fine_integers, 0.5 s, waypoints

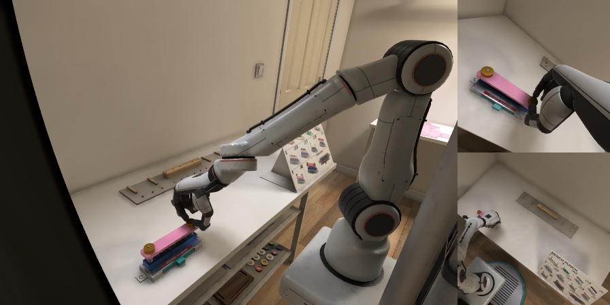R 459 249 878, 0 0 -100, 100 2 0, 9, tips 24 44 154, 25 87 156, 9 61 103, -14 57 92, -30 56 83. Base. Camera -19 693 1406, 57 -71 -41, -76 -65 7
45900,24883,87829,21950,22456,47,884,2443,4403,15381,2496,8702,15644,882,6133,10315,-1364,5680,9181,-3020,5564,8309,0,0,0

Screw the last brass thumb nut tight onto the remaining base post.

45837,24901,87799,25306,18715,75,0,2547,5443,15057,2704,7470,15130,888,6110,9421,-1452,5775,8378,-2971,5746,7628,-2,-49,0
